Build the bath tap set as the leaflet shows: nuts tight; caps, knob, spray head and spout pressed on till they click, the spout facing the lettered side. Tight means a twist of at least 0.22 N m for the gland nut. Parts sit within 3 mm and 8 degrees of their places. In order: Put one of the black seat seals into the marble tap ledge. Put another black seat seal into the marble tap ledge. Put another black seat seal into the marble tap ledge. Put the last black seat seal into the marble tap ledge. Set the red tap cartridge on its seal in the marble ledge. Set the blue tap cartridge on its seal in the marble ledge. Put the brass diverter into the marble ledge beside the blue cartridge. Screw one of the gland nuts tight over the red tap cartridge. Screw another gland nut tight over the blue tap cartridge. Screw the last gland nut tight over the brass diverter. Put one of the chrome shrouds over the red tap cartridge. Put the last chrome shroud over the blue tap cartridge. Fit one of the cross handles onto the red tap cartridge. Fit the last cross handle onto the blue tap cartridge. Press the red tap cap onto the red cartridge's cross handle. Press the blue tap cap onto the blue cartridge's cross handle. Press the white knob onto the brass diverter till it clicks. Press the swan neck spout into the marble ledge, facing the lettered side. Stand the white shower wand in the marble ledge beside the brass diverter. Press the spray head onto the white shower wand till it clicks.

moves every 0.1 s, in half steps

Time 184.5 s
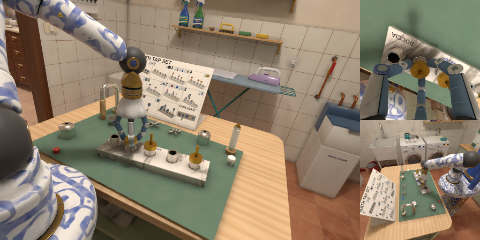C526 R471590392501600499594499465040t500473646i525512646m478518647e402491367

Rt500498499m499500499
hold
Rt500500499
Rt500501500
hold
Ri501501500m498500501
Rt500498501i501502500m497499501
hold
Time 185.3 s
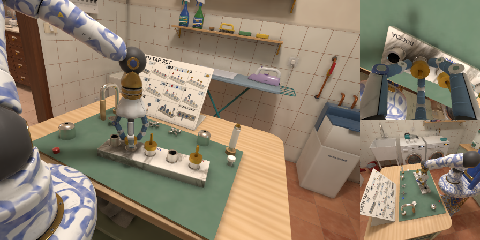C526 R471590392501600499594499465043t500471645i527514646m475517647e402491367

Rt500498501m498499500
R500496500t500498501i501501500m498499500
R500478500
R502456501500496500500t500497501i502502500m498500500
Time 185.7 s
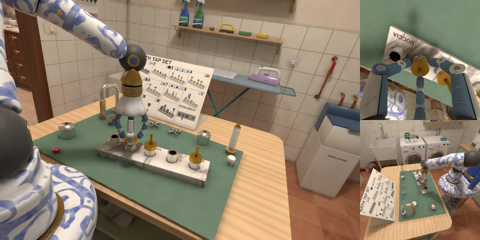C526 R471587392501600499594499466046t500469646i527515646m473516647e402490366

R511430506500482500500e500478475
R525418513500464500500t500497500i502502500m497501500
R555438526500440500500t500496500i503502500m496502500
R581468535498420499500t500498500i502501500m498501500
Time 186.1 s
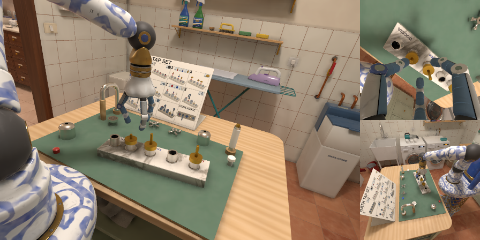C526 R476574394501600500599499490052t500466647i530517646m471517647e407484362

R592494541498410499500t500495500i504503500m495503500e596492529
R586506539500408500500t500498500i502502500m498501500e593502532
R581512537502406501500t500496500i504502500m496502500e586508528
R577512536502408501500e580512524
